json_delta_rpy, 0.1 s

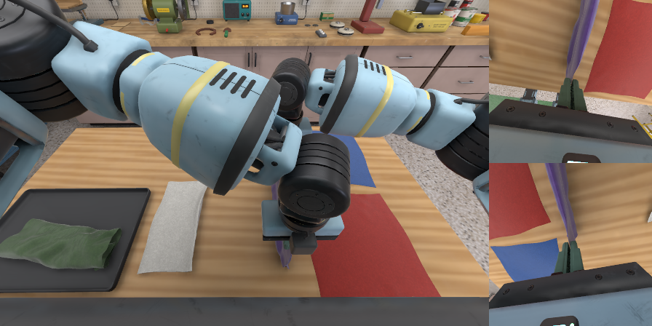R 499 -94 987, 0 -6 -100, 1 100 -6, 3. L 295 -88 984, 0 -5 -100, -1 -100 5, 3. Base. Head 0 49. Camera 170 0 1356, 66 0 -75, 0 -100 0

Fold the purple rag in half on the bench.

{"right": {"position": {"x": 0.0, "y": 7.5, "z": -4.7}, "rotation": {"roll": -1.0, "pitch": 0.1, "yaw": 0.0}, "grip": 0.05}, "left": {"position": {"x": -0.4, "y": 7.2, "z": -5.2}, "rotation": {"roll": -1.2, "pitch": 0.3, "yaw": 0.0}, "grip": 0.05}}
